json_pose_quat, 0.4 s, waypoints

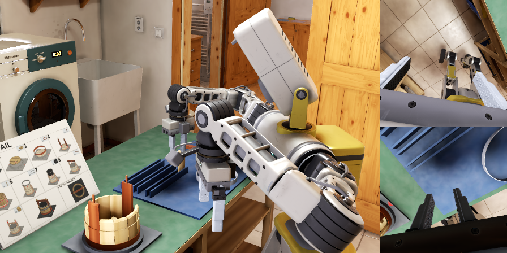R 288 -416 1004, 1 1 -100, -88 -47 -1, 35. L 329 248 1151, 0 0 -100, 0 -100 0, 110. Base. Camera 537 1050 1638, -18 -92 -34, -98 19 2
{"right": {"position": [0.288, -0.416, 1.004], "rotation": [0.006, -0.857, 0.514, 0.000], "gripper": 0.035}, "left": {"position": [0.329, 0.248, 1.151], "rotation": [0.001, 1.000, 0.001, 0.000], "gripper": 0.110}, "base": [0.000, 0.000, 0.000]}

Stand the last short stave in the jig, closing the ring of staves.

{"right": {"position": [0.260, -0.520, 0.979], "rotation": [0.002, -0.589, 0.808, -0.002]}, "left": {"position": [0.330, 0.247, 1.151], "rotation": [0.000, 1.000, 0.001, 0.000]}}
